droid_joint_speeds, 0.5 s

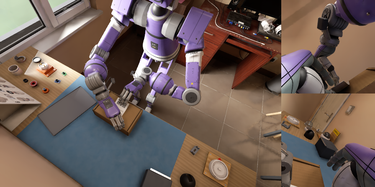R joints 68 15 -39 91 59 -62 -23, 558 66 110, 15 30 -94, 41 85 33, 80, tips 15 -1 124, 21 95 125, 4 94 126, -12 94 122. L joints 70 34 -98 127 -51 -93 92, 455 27 106, 80 -5 -60, -59 4 -80, 10, tips 15 -35 125, 21 -59 125, 4 -60 125, -12 -55 121. Torso joints 431. Base. Camera 732 231 786, -48 -18 -86, -50 86 9

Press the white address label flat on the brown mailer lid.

[0.00, 0.00, 0.00, 0.00, 0.00, 0.00, 0.00, 0.16, 0.000, -0.001, 0.002, 0.000, 0.000, 0.000, 0.000, 0.000, 0.000, 0.000, 0.000, 0.000, 0.10, 0.13, 0.15, 0.21, 0.60, 0.18, -0.17, 0.82, 0.000, 0.003, -0.001, 0.000, 0.000, 0.000, 0.000, 0.000, 0.000, 0.000, -0.007, 0.002, 0.000, 0.000, 0.000, 0.000]
